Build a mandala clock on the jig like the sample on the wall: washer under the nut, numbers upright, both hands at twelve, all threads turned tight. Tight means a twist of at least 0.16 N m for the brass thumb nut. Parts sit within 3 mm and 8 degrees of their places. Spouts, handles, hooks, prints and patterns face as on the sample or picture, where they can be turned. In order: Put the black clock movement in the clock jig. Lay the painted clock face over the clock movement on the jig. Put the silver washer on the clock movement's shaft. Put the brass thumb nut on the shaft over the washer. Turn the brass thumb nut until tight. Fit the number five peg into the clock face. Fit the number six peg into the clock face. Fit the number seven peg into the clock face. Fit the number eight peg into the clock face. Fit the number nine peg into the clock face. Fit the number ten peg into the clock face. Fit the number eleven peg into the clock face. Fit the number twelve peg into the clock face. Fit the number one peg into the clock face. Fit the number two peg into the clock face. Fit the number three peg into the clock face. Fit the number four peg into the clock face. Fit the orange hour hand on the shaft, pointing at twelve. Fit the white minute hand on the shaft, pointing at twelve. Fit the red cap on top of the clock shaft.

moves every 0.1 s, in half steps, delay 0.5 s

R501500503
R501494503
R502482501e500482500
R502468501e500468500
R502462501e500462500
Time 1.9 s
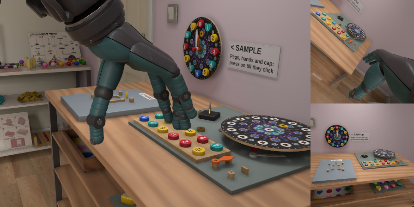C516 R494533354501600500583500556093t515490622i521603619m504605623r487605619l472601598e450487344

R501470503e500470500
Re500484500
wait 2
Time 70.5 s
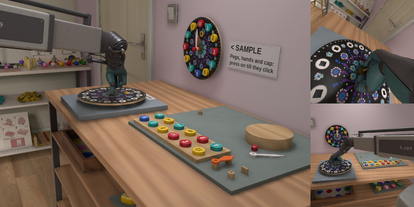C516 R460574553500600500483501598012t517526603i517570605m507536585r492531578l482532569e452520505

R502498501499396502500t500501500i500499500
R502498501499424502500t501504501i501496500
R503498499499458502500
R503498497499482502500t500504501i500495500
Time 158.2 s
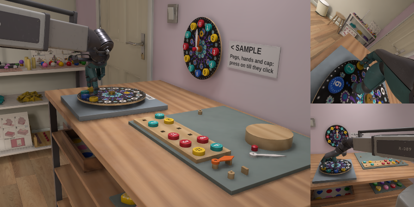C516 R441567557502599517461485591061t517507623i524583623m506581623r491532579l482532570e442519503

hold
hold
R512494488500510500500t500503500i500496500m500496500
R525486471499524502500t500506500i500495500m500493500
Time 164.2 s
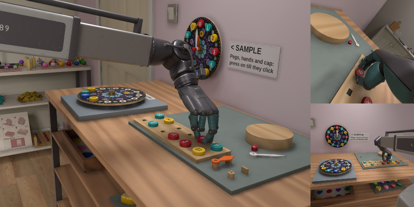C516 R532576453500600500556500417023t515528621i524566623m507566622r492530572l484531562e493522462

R500468504500498500500
R488464519500486500500r500500497
R474466537500470500500
R455470566500450500500
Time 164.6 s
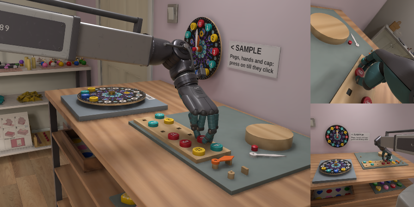C516 R532575453500600500556500417023t515528622i524566623m506566623r492528568l483530559e493522462

R439474589502434501500
R430480601501426503500
R428486604502422501500
R427488608502422501500
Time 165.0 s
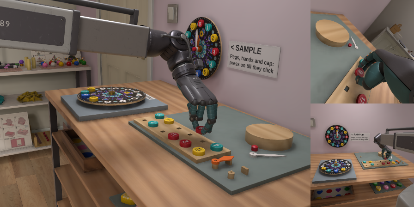C516 R530569456500600500562500421023t515528622i524566623m506566623r492528565l483531557e491517463

R427488608502420501500
R427488608502420501500
R427488608502422501500
R427488608501422503500
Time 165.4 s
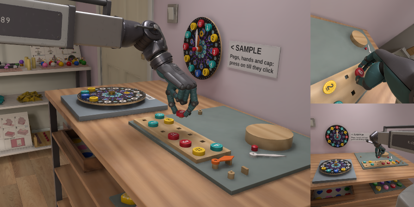C516 R515563478500600499594500465023t515528622i524566623m506566623r492528565l483531557e469511469

R427488606503420503500
R427488606503420503500
R427488608503422503500
R428490609503422503500
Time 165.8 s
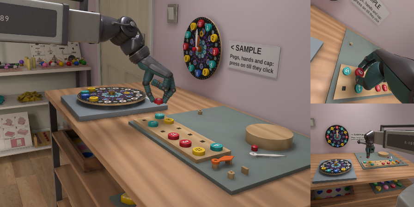C516 R501561498500600498599500515023t515528622i524566623m506566623r492528565l483531557e458509472

R428490609504420502500
R427492606504420502500
R427494606503420503500
R427498608501422503500
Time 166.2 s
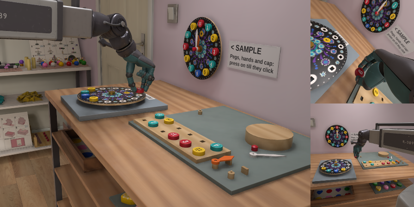C516 R485558520501600498575501566023t515528622i524566623m506566623r492528565l483531557e451507480

R428504609501422503500
R431518603503422503500
R436530595503424503500
R450540572501440503500
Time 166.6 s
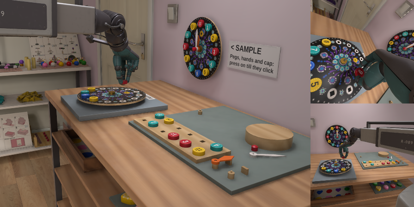C516 R469556543502600499527501596023t515528622i524566623m506566623r492528565l483531557e450505493

R468542551501456503500
R482530527501476503500
R496516509
R502506501
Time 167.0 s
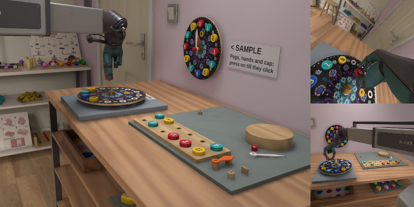C516 R452559568502600500464501593023t515528622i524566623m506566623r492528565l483531557e452508521

R503502499
hold
hold
Rt501518494m500490496r500501498
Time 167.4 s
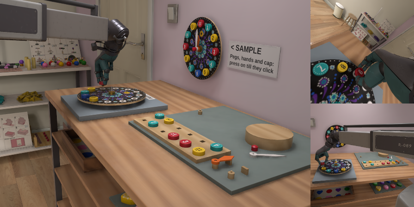C516 R447566575502600500446501584023t515528622i524566623m506566623r492528565l483531557e453513531

hold
hold
hold
hold
R501498498
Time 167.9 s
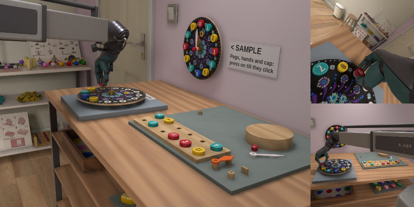C516 R448566575502600500446501584023t515528622i524566623m506566623r492528565l483531557e453514531

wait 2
R503498499
hold
R503500499
R501504498503504499500
R499506497506508496500
R499508497503508497500
R501506498
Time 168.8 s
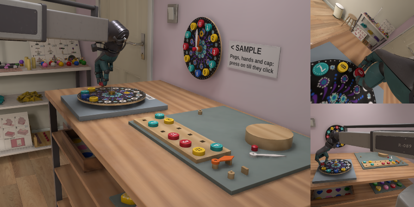C516 R447566575501600500446501584023t515528622i524566623m506566623r492529564l483531557e453514531

R502504501
R502502501t501514496i499492499m500492497
Rt500505499i499497500m500497499r500500499
Rt500499500i500501500m500501500r500500501
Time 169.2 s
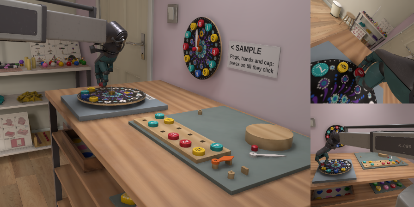C516 R447567575503600502449499586023t515528622i524566623m506566623r492529564l483531557e452514530

Rr499500500
Ri500501500m500501500r500500499
Rt500500499i500501500m500501500r500500499
Rt500498500i500503500m500503500
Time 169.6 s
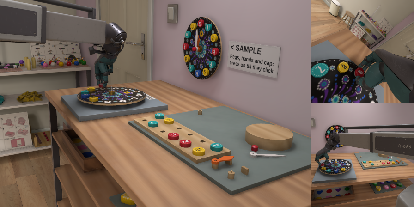C516 R447568575503600502450500587023t515528622i524566623m506566623r492529564l483531557e451515529

Rt500495500i500504500m500505500
Rt500496500m500504500r500500501
Rr499501505l500500502
Rr499501506l500500509
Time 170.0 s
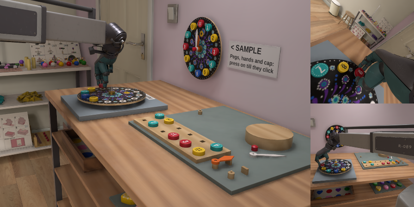C516 R447568575503600502450500587027t515526622i524568623m506568623r492529565l483531557e451515530

R501492498t501497500i500504500m500504500l499500506
R501484498t501493500i500508500m500507500r500502508l499501509
R503482499t500490500i500510500m500510500r500502507
R503486499t500489500i500511500m500511500r500501504l500501506
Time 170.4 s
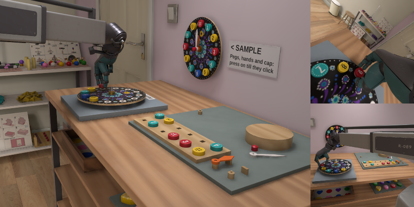C516 R447568575503600502450500587035t514522622i524572623m506572623r493529565l483531557e451515530

R503492499t500489501i500511500m500511500r499501502l500501504
Rt500489500i500511499m500511500
Rt500490500i500509499m500509500r500500501
hold
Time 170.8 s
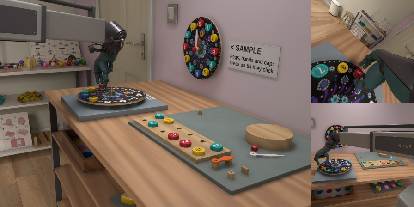C516 R447565575503600502450500587048t515516622i524579623m506579623r492531575l482531567e451513529

Rt500497500
R502500496
R503500488504508500500
R506502476509518499500
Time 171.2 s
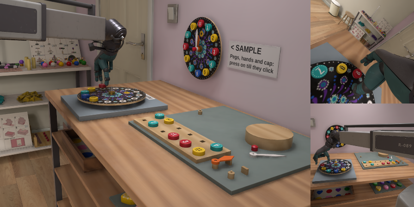C516 R447564575503600502450500587072t515505622i524591623m506591623r491532578l482532570e451513529

R507504462511532500500
R507504453513540501500
R507506453513538499500
R506508459513532499500
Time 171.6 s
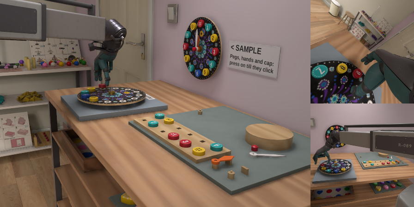C516 R447565574503600502451499587080t515500622i524595622m506595623r492531578l482532570e451513529

R504508476509520499500
R502508490
R503510499
R503514499
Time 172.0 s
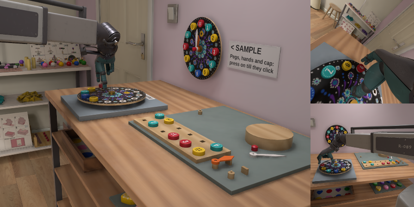C516 R448565567504599510473491596080t515500622i524595622m506595623r492531578l482532570e446515516

R502522496492500499500
R502530494484502498500
R502530494486500498500
R503528493i500496501m500495501
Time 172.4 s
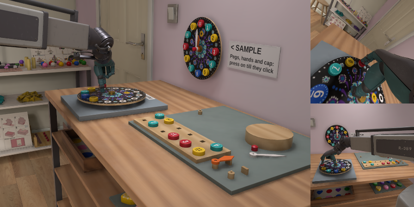C516 R449567562506599515484486598080t515500622i524595622m506595623r492531578l482532570e442518507

Rt502496501m500495501
R503524497t502494500i500497501m501493501
R504516502501500503500t503493500i500496501m501492501
R502506505506498502500t503493500m501491501
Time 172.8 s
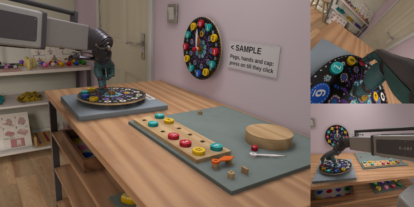C516 R449569562508599510485492599080t513503622i524597621m506599622r492531578l482532570e441518509

R503494503508498501500t503493501i499496501
R502482501m500494501
R502474501500500504500t502497500i500501500m500501500
R502474501493500506500t499503500m499504500
R504482502491500505500i501503500
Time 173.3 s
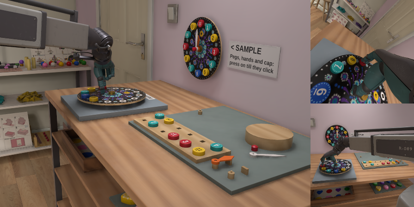C516 R449569562507599510485492598080t514503622i524596622m506598622r492531578l482532570e441518509

R502488501493500501500t498503500
Ri500501500
hold
Rt500501500
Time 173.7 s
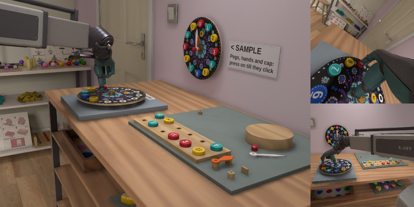C516 R449566563506599512484489598081t516496622i523592622m507590623r492531578l482532570e442516508

hold
R503498499499502502500i500498501m500499500
R509492493499510502500t500504500i500495501m500495500
R518486484500524500500t500508500i500492501m500492500
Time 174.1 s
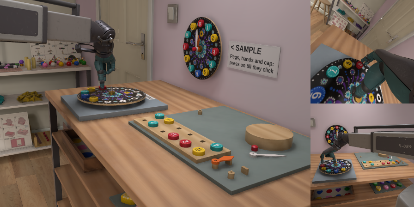C516 R449563563504600508485493599080t515499622i524595622m506595623r492531578l482532570e443513510

R528480469498544499500t500510500i500490501m500489500
R540478456497560501500t500510500i500489500m500489500
R550482447497570501500t500508500i500489500m500489500
R555492441498576499500t500507500i500495500m500495500
R558498440498576499500t500506500i500496500m500495500
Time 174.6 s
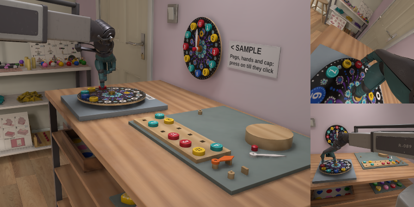C516 R450562561504600507493493600072t515503622i524590623m506590623r492531578l482532570e442512509

R558500440497576501500t500506500i500497500
R559500438497578501500t500500499i500496500m500496499r500500499
R559502438498578499500t501514496i499488499m500489497r500499496l501500498
R559504438498578499500t500498500i500499500m500499500r500500499l501500500
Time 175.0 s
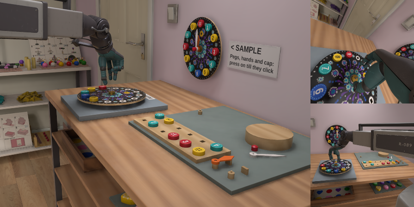C516 R458559552505600504534495594051t515513622i524578623m506579623r492531578l482532570e439508502

R559508438497576501500t500500501i500502500
R559510438497576501500t499496501r500500501
R559510438500578500500
R559510436500578500500t500501500
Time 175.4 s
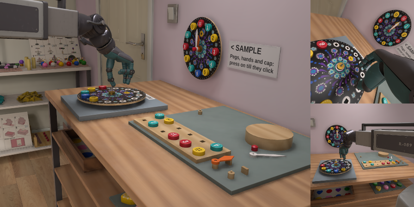C516 R472559538504600500583497556038t515520621i524572623m506573622r492531578l482532570e436508497

R559512436499578502500
R559514438497578501500
R559516438497578501500
R558516440500576500500
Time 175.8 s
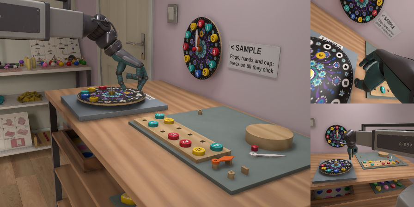C516 R482560527502600499599498511039t515520622i524574623m506574623r492531578l482532570e440508498

R553518442500572500500
R543520453500558500500
R530522469499538502500
R515518485499520502500
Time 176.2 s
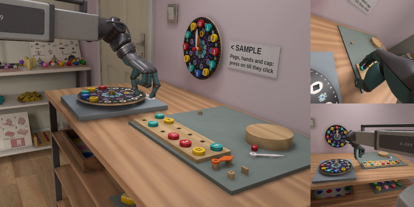C516 R494563513501600499590499456039t515521622i524574623m506574623r492531578l482532570e451510502

R508512492
hold
hold
hold
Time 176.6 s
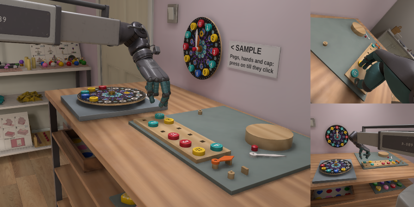C516 R503566503500600500561500421039t515521622i524574623m506574623r492531578l482532570e466514503

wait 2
R500504500
R500510500
R502518501
R502524501
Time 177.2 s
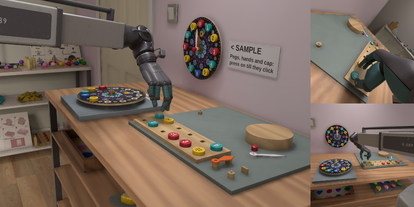C516 R505568501500600500556500417039t515521622i524574623m506574623r492531578l482532570e470516503

R502526501
R500524500
R501516498
R503510499
R503504499
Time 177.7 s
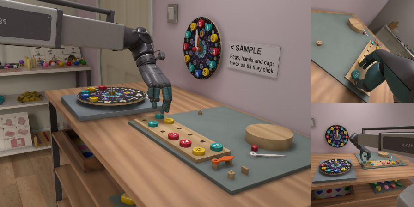C516 R504571502500600500556500417039t515521622i524574623m506574623r492531578l482532570e470519504

hold
Rt500502500i500499500m501499500
Rt500505500i500495500m500495500
Rt500509500i500492500m500492500
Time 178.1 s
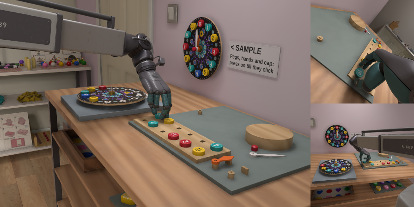C516 R504575502500600500556500417039t515521622i524574623m506574623r492531578l482532570e470522504

Rt500510500i500490500m500489500
Rt500504499i500500499m500500499
Rt501507497i500501499m500501499r500499497l501500498
Rt501509497i499498499m500498498r500499496l501500497
Rt501512497i499492499m500493499r500499496l501499496
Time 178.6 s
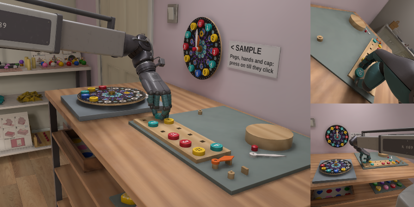C516 R504576502500600500556500417034t515523622i524572623m506572623r492531578l482532570e470522504

Ri499490499m500491498r500499496l501499496
Rt500512497r500499496l501499496
Rt501513497i499491499r500499496l501500497
Rt501515496i499491498m500492498r500499496l501500497
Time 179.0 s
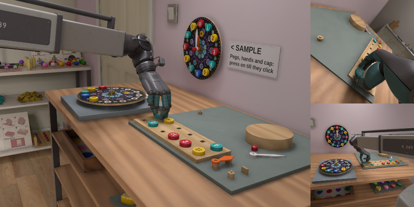C516 R504576502499600500556500417026t515528621i524569622m506569622r492531577l482532569e470522504

R503496499t501516495i499490498m500492497r500499496l501500497
R503490499t501517495m499491497r500499496l501500497
R501478498t502519494i498490498r500500496
R499470502500498500500t502520493i498489497m499490496r500500496l500500498
